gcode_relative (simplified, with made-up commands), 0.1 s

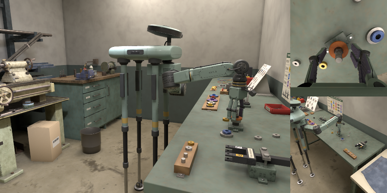R 613 -367 929, -1 0 -100, -54 -84 0, 71. Base. Camera 560 -1507 1241, -36 91 -20, 93 36 0

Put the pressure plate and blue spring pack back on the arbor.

G91 G1 X-0.1 Y-0.1 Z11.4 A0.0 B0.0 C0.0 S74.5
